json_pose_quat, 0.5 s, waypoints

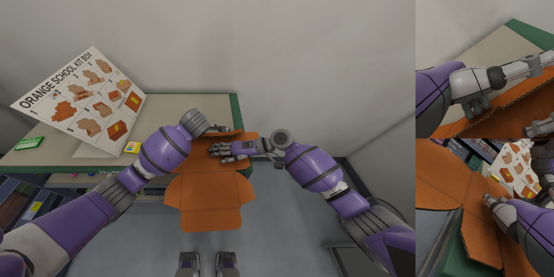R 418 -102 849, 6 26 -97, 14 95 26, 30, tips 55 104 74, 27 143 97, 4 154 101, -18 145 97. L 521 26 914, 8 -1 -100, -99 -7 -8, 12, tips 120 -12 55, 20 -40 109, 5 -37 105, -10 -36 102. Base. Head 0 52. Camera 123 0 1384, 62 0 -79, 0 -100 0
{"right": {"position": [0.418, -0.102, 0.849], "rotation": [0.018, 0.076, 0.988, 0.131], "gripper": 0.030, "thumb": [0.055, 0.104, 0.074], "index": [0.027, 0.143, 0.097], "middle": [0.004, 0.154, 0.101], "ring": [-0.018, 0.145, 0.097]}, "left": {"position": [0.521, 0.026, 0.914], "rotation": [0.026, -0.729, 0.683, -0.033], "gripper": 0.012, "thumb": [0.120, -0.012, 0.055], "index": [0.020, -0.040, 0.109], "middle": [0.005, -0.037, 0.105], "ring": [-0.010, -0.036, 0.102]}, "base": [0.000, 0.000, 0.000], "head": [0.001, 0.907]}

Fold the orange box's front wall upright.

{"right": {"position": [0.412, -0.106, 0.834], "rotation": [0.007, 0.072, 0.994, 0.087], "gripper": 0.015, "thumb": [0.056, 0.104, 0.075], "index": [0.028, 0.138, 0.103], "middle": [0.006, 0.127, 0.124], "ring": [-0.019, 0.143, 0.099]}, "left": {"position": [0.514, 0.027, 0.903], "rotation": [0.027, -0.726, 0.687, -0.026], "gripper": 0.000, "index": [0.019, -0.031, 0.106], "ring": [-0.010, -0.037, 0.102]}, "head": [0.003, 0.905]}
